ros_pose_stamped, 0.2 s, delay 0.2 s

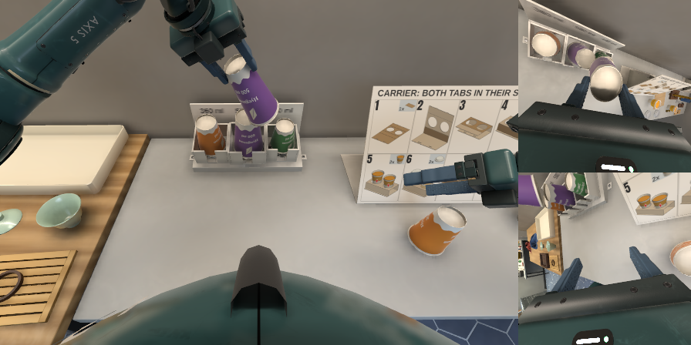R 378 -296 212, 39 61 -69, 20 -79 -58, 86. L 560 42 336, 39 -41 -83, -2 -90 43, 52. Base. Head 0 49. Camera 108 0 553, 66 0 -75, 0 -100 0
right_pose: {position: {x: 0.3783, y: -0.2960, z: 0.2122}, orientation: {x: -0.920, y: -0.033, z: -0.222, w: 0.322}}
right_gripper: {position: 0.0860}
left_pose: {position: {x: 0.5600, y: 0.0416, z: 0.3360}, orientation: {x: 0.955, y: 0.033, z: 0.197, w: 0.219}}
left_gripper: {position: 0.0523}
base: {forward: 0.0000, left: 0.0000, turn_left: 0.000}
head: {pan: -0.001, tilt: 0.849}

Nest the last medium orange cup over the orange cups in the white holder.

right_pose: {position: {x: 0.3536, y: -0.3601, z: 0.1803}, orientation: {x: -0.949, y: -0.078, z: -0.249, w: 0.180}}
right_gripper: {position: 0.0800}
left_pose: {position: {x: 0.5781, y: 0.0347, z: 0.3345}, orientation: {x: 0.973, y: 0.011, z: 0.216, w: 0.077}}
left_gripper: {position: 0.0513}
base: {forward: 0.0000, left: -0.0002, turn_left: 0.000}
head: {pan: -0.002, tilt: 0.848}
